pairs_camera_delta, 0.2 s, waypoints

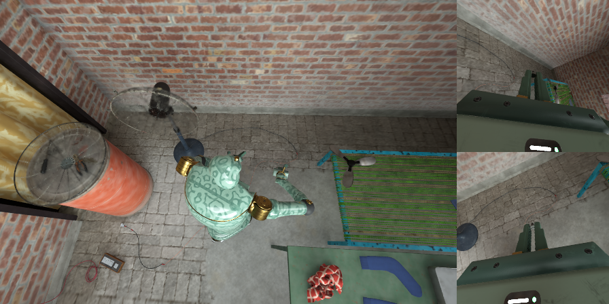R 418 135 1622, 20 -30 93, 97 21 -14, 9. L 140 7 1783, 70 -53 47, 60 8 -80, 9. Base. Camera 2359, -4 -40 -91

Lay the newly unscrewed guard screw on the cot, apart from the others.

R: position x=+0 y=+0 z=+0 grip=-9 | L: position x=+0 y=+0 z=+0 grip=-9 | base forward=+15 left=-1 turn_left=-1.3
